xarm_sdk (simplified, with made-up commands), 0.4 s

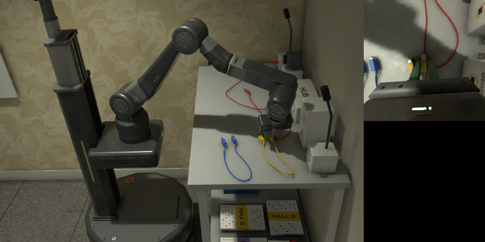R 624 -186 18, -6 41 -91, 99 17 1, 19. Base. Camera 451 -1299 843, -11 83 -55, 99 7 -9
arm.set_servo_cartesian([623.6, -185.6, 17.6, 179.3, -24.6, 100.0])
arm.set_gripper_position(149)
base.move(0.0, 0.0, 0.0)

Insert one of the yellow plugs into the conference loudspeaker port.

arm.set_servo_cartesian([622.9, -185.3, 14.0, 179.7, -24.6, 99.9])
arm.set_gripper_position(234)
